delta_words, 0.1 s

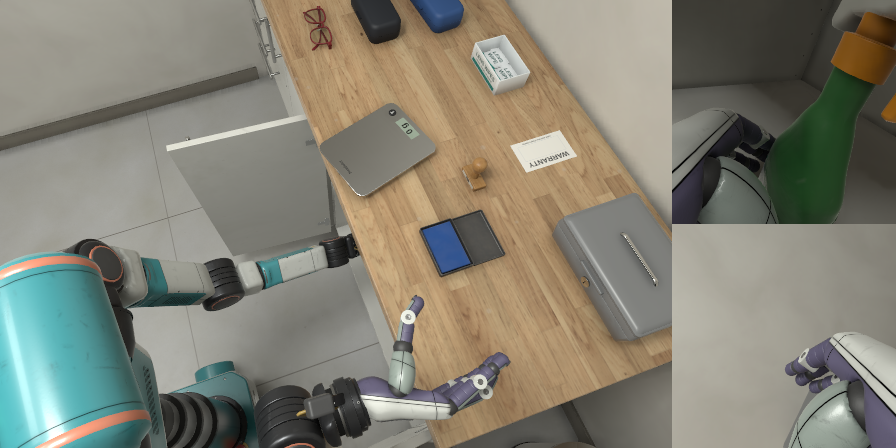R 127 548 112, 55 -8 83, 83 14 -54, 93, tips 15 -10 122, 21 103 119, 4 105 123, -13 105 119, -28 101 98. L 152 1235 525, 83 54 -16, -19 0 -98, 93, tips 15 8 122, 21 -102 119, 4 -104 123, -13 -101 120, -28 -98 100. Camera 1807, -2 91 42, 100 3 0

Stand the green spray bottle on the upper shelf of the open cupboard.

R left 1 tipaway 0 L left 1t501504500i500500500m500499500r500497500l500497498
